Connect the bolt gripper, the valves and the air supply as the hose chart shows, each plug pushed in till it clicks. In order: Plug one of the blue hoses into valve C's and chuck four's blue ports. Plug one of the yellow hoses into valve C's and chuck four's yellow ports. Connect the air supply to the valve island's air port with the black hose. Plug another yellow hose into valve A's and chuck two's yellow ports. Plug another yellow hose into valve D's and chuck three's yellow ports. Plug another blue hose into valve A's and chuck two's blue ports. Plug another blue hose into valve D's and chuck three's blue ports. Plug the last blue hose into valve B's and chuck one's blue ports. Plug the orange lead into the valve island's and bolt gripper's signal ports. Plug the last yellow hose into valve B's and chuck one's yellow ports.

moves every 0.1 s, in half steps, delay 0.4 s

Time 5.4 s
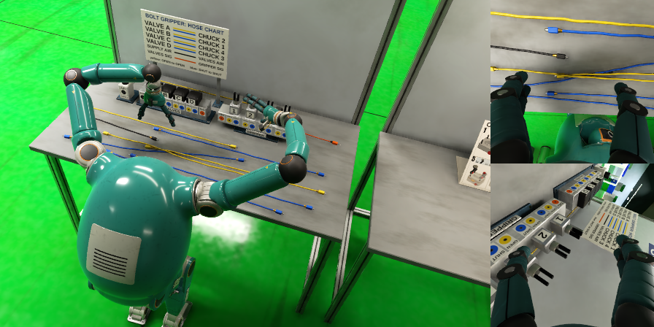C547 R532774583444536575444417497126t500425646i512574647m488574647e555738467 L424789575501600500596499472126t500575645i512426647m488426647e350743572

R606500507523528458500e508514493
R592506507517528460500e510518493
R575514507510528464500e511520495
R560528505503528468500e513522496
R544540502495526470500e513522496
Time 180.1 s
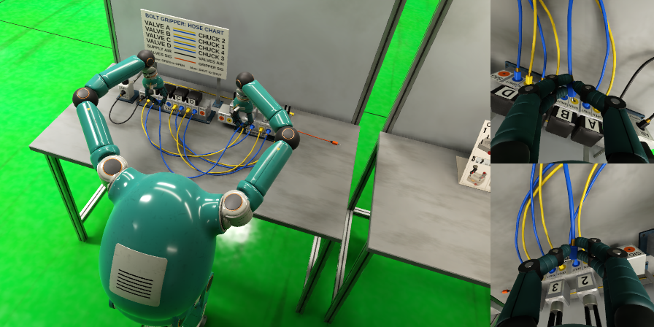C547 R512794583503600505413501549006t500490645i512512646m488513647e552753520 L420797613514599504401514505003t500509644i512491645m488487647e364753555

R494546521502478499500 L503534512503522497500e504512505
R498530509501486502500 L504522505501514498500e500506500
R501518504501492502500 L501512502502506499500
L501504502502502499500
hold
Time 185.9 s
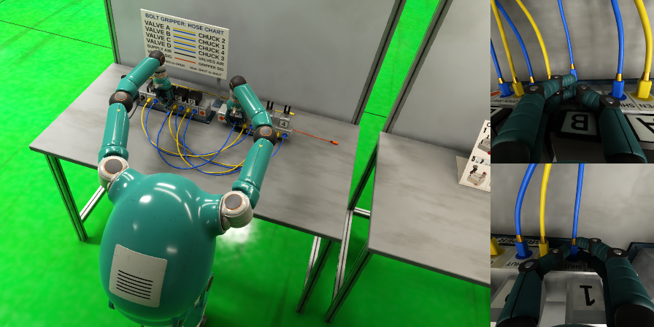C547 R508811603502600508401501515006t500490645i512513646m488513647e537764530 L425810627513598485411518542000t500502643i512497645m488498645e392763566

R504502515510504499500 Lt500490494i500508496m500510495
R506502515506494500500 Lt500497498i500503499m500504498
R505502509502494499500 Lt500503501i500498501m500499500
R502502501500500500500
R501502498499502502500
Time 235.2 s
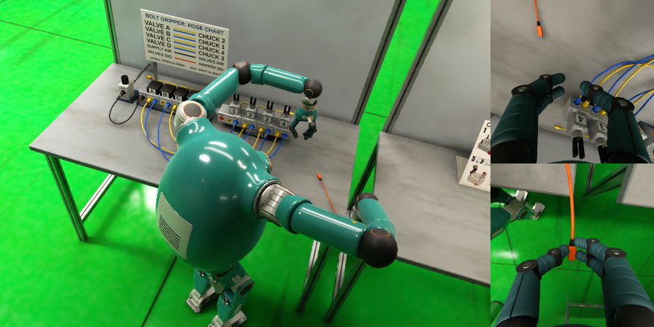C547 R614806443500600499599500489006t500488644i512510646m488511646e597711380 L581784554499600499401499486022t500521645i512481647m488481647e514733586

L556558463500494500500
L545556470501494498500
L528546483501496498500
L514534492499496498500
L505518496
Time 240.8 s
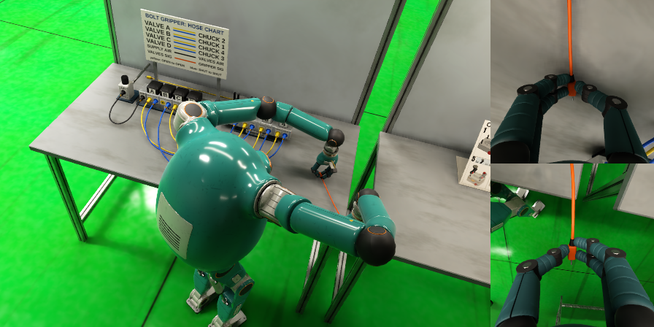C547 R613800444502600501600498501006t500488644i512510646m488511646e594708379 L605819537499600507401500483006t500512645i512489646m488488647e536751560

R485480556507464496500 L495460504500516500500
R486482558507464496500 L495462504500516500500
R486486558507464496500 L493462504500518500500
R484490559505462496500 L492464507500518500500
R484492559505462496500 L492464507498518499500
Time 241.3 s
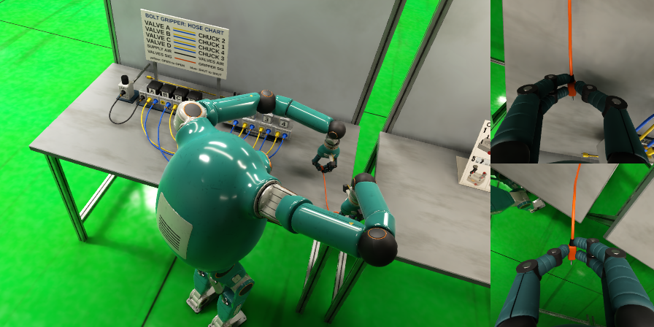C547 R610790456504600508594493535006t500488644i512510646m488511646e596710380 L604809538500600507400500500006t500512645i512489646m488488647e535746563

R484492559507464496500 L488464508498516501500
R484494559507464496500 L484466509500516500500e487474520
R484496559507464496500 L482468511500518500500
R486498560507464496500 L481470514500518500500
R486496560507464494500e532534559 L477472515500518500500
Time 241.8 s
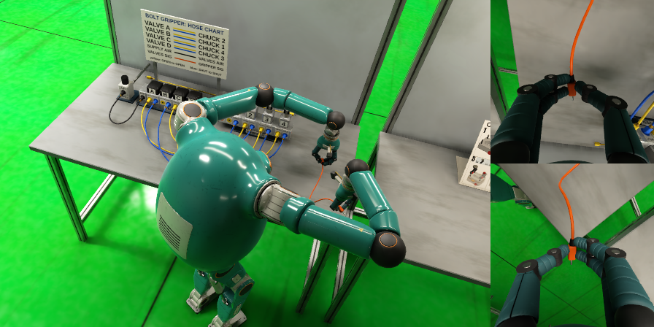C547 R606787472504599515576487564006t500488644i512510646m488511646e609724387 L602799539502600506401501516006t500512645i512489646m488488647e533741567

R484498561505462494500e530530560 L474476518500516500500
R484498559505462496500 L472480519498516501500
R484500559507464496500 L472484519498518501500
R484500559507464496500 L470488519500518500500
R486500560507464496500 L468488520500516500500
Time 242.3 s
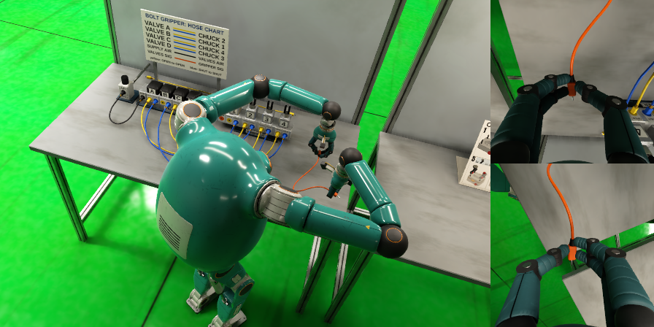C547 R601785490502597523546479586006t500488644i512510646m488511646e621738405 L596790543504600506406501533006t500512645i512489646m488488647e527735574

R486502560507464496500 L469490522500516500500
R484504561507464496500 L469494522500518500500
R484502561507464496500 L469496522500518500500
R486502560507462496500 L469500522500518500500
R486504560507462494500 L469502522498516501500
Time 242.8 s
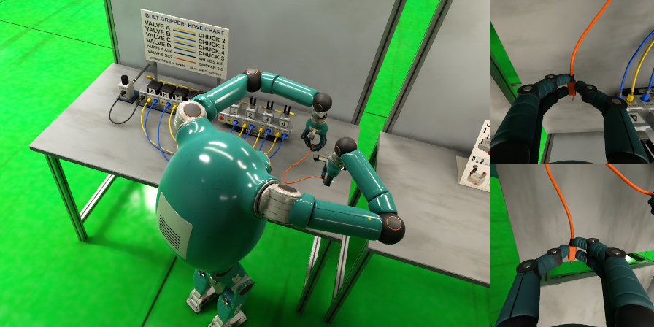C547 R597785504497596528517473595006t500488644i512510646m488511646e624744418 L588786548505600505411502546006t500512645i512489646m488488647e521734580

R486506560507464494500 L469504524498516501500
R486506558507464496500 L469506524500518500500
R488508560507464496500 L469508524500518500500
R488510560505464496500 L472510525500516500500
R488512560507464496500 L476516526500516500500
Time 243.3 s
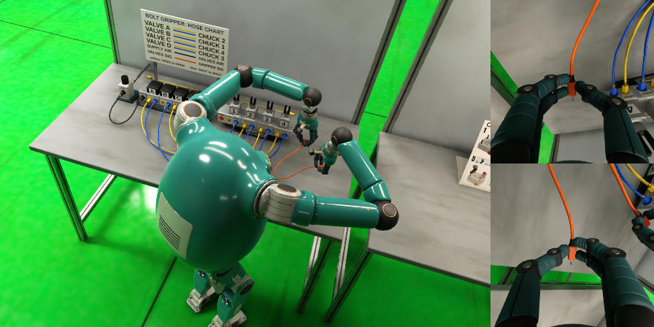C547 R592786521491595531483468593006t500488644i512510646m488511646e626749434 L580786554506600503420503560006t500512645i512489646m488488647e513734588

R488514558507464496500 L480520525500518500500
R492518550507464496500 L485522521500518500500
R496518543507464496500 L490520517500516500500
R498518530505472496500 L496518514500512500500e489502505
R499516519503480497500 L500514508500510500500
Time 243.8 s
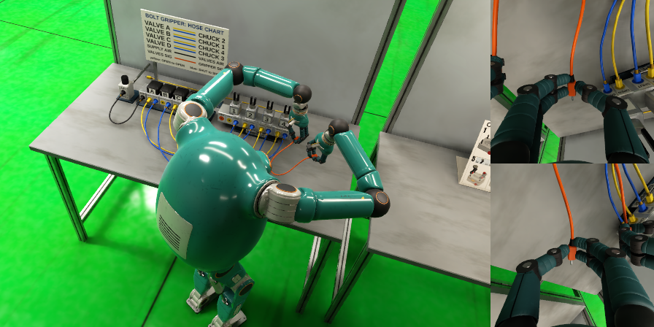C547 R588789537483593532452464580006t500488644i512510646m488511646e624753448 L573789560507600502431503572006t500511645i512489646m488488647e504736593

R500510508 L501506504
R501504502502498499500
hold
hold
hold
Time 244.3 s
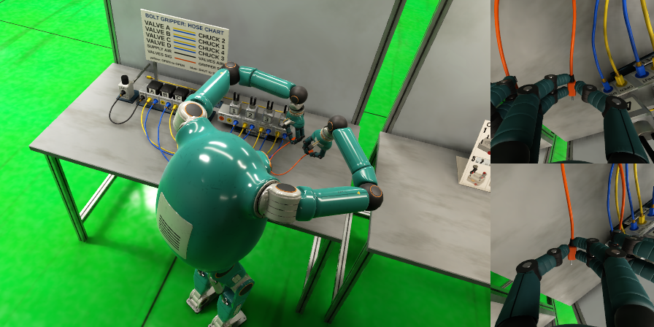C547 R587793545478593531432463563006t500488644i512510646m488511646e621756457 L571794564507600501441503580006t500511645i512489646m488488647e499739595

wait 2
B500501503
B500503513
B499506527
B499508541
B498511553
B498513563
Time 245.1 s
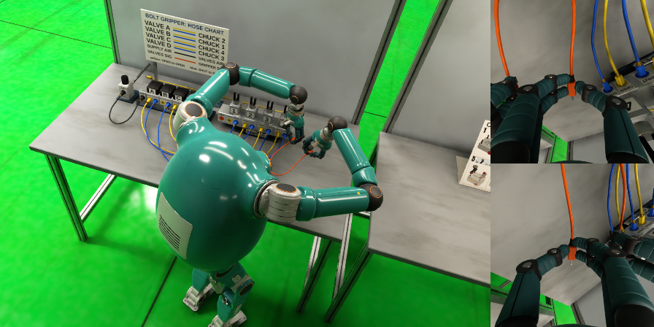C547 R587793546478592532431462562006t500488644i512510646m488511646e621756459 L570794565507600502440503580006t500511645i512489646m488488647e497739596

B498515570
B498516573
B497516574
B497515573
B497514568
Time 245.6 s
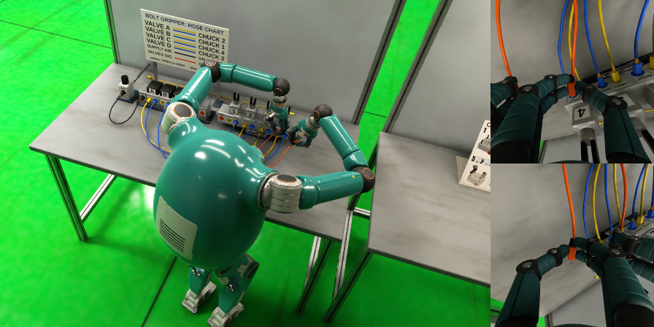C547 R567793564473592527421462549006t500488644i512510646m488511646e616756488 L547794580507600503426503567006t500511645i512489646m488488647e467739597

B498512560
B499510549
L502500499 B499508537
B499505524
hold
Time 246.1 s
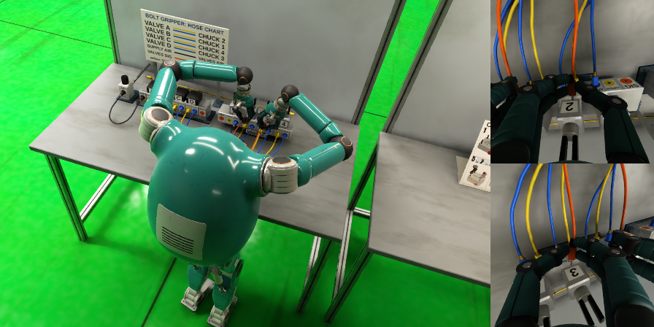C547 R536793583467592519412463528006t500488644i512510646m488511646e605756517 L514794592506600504412503548006t500511645i512489646m488488647e435739591

hold
hold
hold
hold
hold
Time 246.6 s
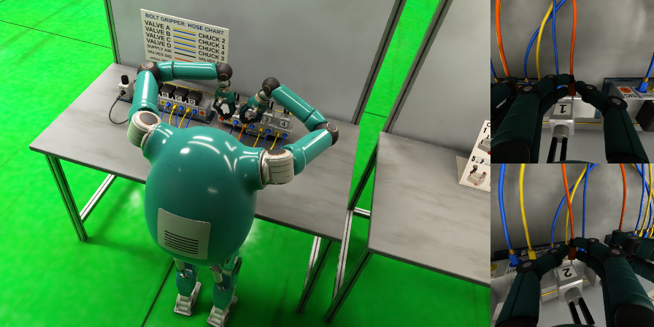C547 R519793589465592515409463517006t500488644i512510646m488511646e595756531 L496794596505600505407503536006t500511645i512489646m488488647e419739584

hold
hold
hold
hold
hold
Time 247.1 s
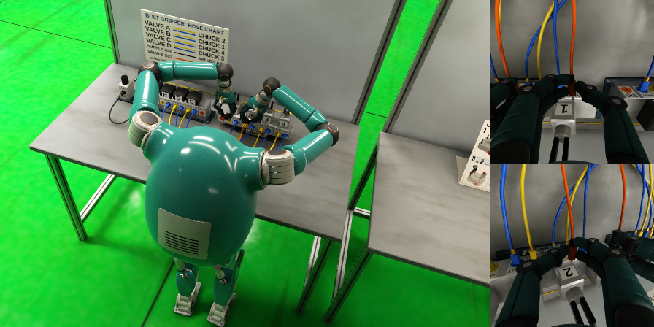C547 R520793588465592515409462517006t500488644i512510646m488511646e596756531 L496794596505600505407503537006t500511645i512489646m488488647e419739584

hold
R481500508 L481500508
R459502516 L458502514
R438508522 L438508522
R424514526 L427514528
R419526530 L420526532
R419538530 L419536530
R429546527500500500500 L428546525
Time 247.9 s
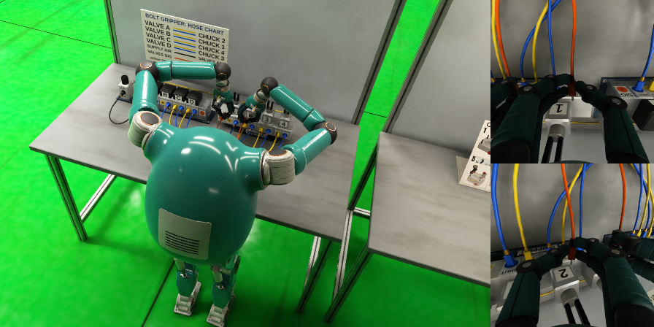C547 R516794590465592515409462517006t500488644i512510646m488511646e593756534 L492794597505600505407503537006t500511645i512489646m488488647e415739584

R444550521 L442550521
R460548514 L459548516
R474540510 L474540510
R485526506 L485526506
R492516502 L492514502
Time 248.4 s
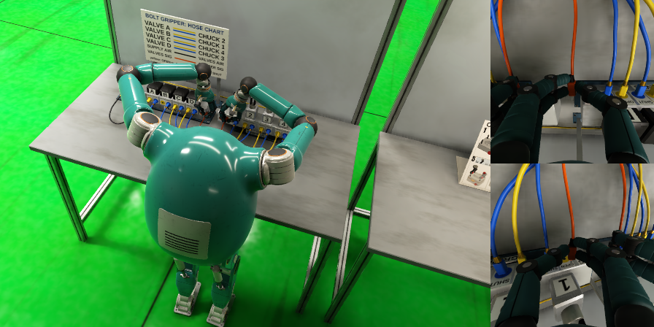C547 R496802597465593515409463517006t500488644i512510646m488511646e575760543 L472802604505600505407503537006t500511645i512489646m488488647e398742579

L496506501
hold
hold
hold
hold
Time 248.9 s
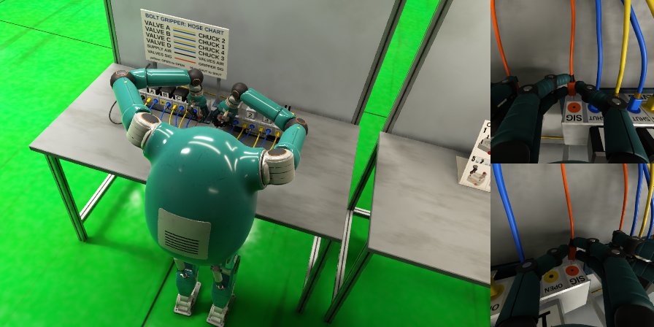C547 R489811599465592515409463517006t500488644i512510646m488511646e568764545 L465811607505600505407503537006t500511645i512489646m488488647e393745576

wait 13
R500500508498498501500 L502498508e505492503
R502498514498496501500 L504498515498498501500
R502496514498496501500 L506498519
R502500514 L505500517
R502500514 L506498515
R504500513 L504500515
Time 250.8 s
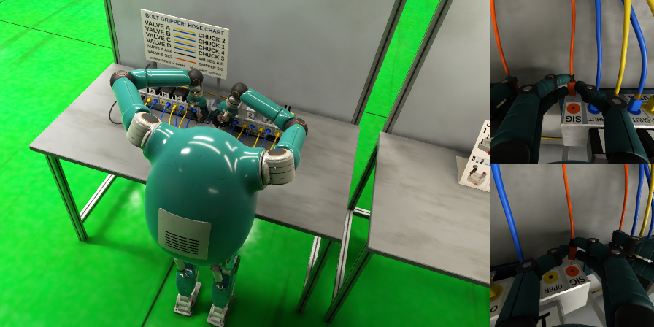C547 R489811600465592514409463517006t500488644i512510646m488511646e568764545 L465811607505600505407503537006t500511645i512489646m488488647e393745577

R506500513 L504500515502498499500
R504500513502500499500 L504500515
R505500517504500499500 L505500517504500499500
R506502521 L506502519
R506502521 L506502521504500499500
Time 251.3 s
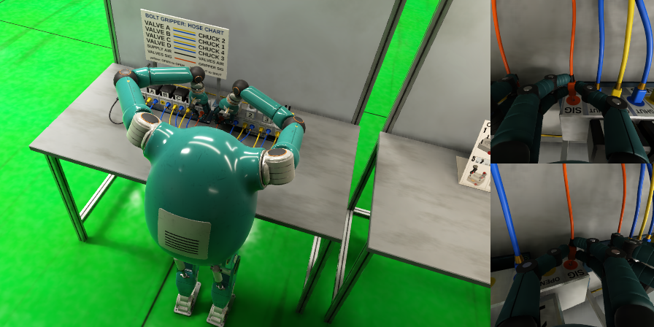C547 R489810604464593513409463516006t500488644i512510646m488511646e566763546 L466811612505600504407503536006t500511645i512489646m488488647e396745578

R509500522504502499500 L507500523
L507500523
hold
R503500512 L505502509
R501500504498500501500 L501500504499500498500
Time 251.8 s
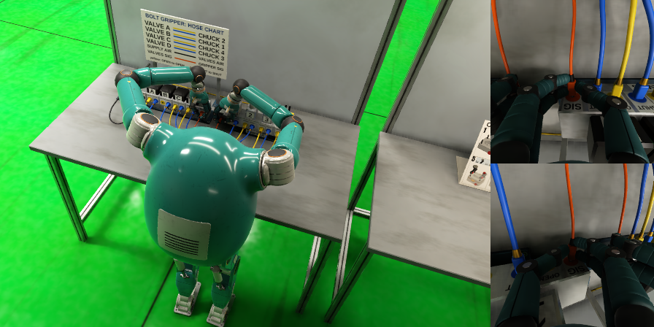C547 R490811606465593513408463515006t500488644i512510646m488511646e564763546 L467811613505600505407503536006t500511645i512489646m488488647e398746578

R500500500496500501500 L501500502498500499500
R499498496497500503500 L501500498496498501500
hold
R499500498498500501500
hold
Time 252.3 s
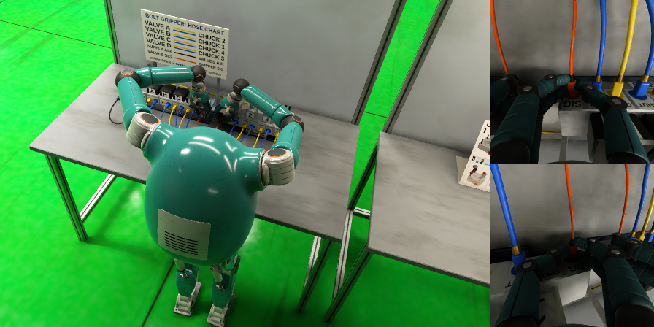C547 R490811607465593514408463515006t500488644i512510646m488511646e564763547 L467811614505600505407503536006t500511645i512489645m488488647e398746579

hold
hold
Rt500517492i500488494m500485493 L500500500t500483492i500512495m500516493
R500498500t500507497i500496498m500494497 L501500502t500492496i500506498m500508496
Rt500496500i500506500m500504499 L502498501t500502500i500498500m500499499
